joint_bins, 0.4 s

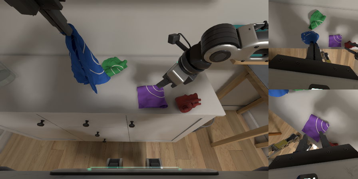R joints 101 53 -108 130 76 -57 33, 385 -112 960, 27 32 -91, 75 -66 0, 41. L joints 98 50 -65 119 93 -104 57, 410 181 1141, 34 -7 -94, -19 -98 1, 2. Torso joints 421. Base. Head 0 54. Camera 113 0 1284, 58 0 -81, 0 -100 0

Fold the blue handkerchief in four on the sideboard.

122 131 128 128 121 143 120 95 139 129 112 129 129 133 144 0 129 128 128 128 128 128
